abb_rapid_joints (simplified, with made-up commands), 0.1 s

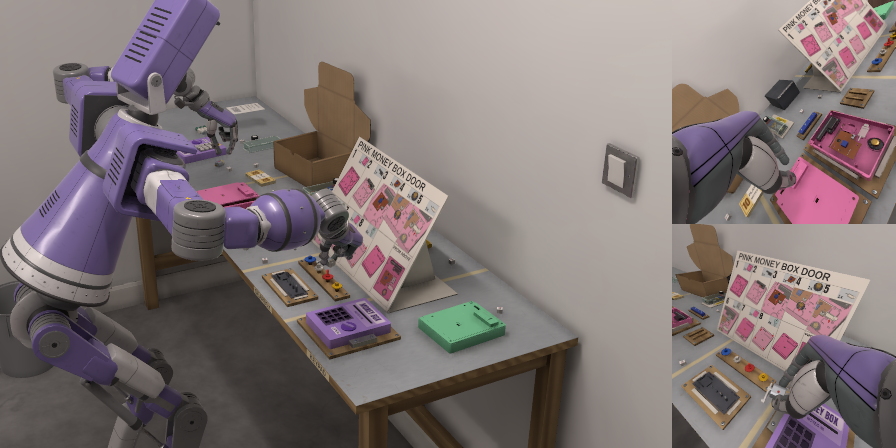R joints 98 99 -76 115 117 -49 -3, 403 -339 151, -17 39 -90, 96 27 -7, 5, tips 16 33 124, 16 62 125, 7 45 63, -10 43 55. L joints 111 100 -79 128 90 -53 4, 406 337 171, 0 0 -100, -91 42 0, 4, tips 15 -33 125, 16 -61 126, 7 -44 74, -10 -40 66. Torso joints 375. Base. Camera -395 -1980 1122, 40 81 -44, 90 -45 0
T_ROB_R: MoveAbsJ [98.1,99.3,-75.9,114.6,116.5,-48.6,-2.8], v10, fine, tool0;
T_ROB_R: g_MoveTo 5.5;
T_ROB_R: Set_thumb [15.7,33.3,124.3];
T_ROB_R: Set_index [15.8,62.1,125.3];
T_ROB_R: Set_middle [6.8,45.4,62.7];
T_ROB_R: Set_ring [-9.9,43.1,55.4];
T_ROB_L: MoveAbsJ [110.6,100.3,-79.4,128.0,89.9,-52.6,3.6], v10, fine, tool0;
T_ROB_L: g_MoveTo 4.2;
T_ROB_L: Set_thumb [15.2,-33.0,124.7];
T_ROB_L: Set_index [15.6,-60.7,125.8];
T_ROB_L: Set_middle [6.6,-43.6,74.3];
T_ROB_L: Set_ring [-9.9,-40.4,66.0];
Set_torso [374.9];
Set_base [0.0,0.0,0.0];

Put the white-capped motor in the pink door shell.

T_ROB_R: MoveAbsJ [98.1,99.3,-76.0,114.3,116.8,-48.6,-3.1], v200, fine, tool0;
T_ROB_R: g_MoveTo 0.0;
T_ROB_R: Set_thumb [17.1,42.2,121.9];
T_ROB_R: Set_index [17.4,52.8,122.3];
T_ROB_R: Set_ring [-9.9,43.2,55.3];
T_ROB_L: MoveAbsJ [110.6,100.1,-79.4,128.1,89.6,-52.7,3.9], v200, fine, tool0;
T_ROB_L: g_MoveTo 4.3;
T_ROB_L: Set_thumb [15.3,-33.3,124.8];
T_ROB_L: Set_index [14.9,-60.5,125.8];
T_ROB_L: Set_middle [6.5,-43.7,74.4];
T_ROB_L: Set_ring [-9.9,-40.3,65.6];
Set_base [-15.7,29.8,0.0];
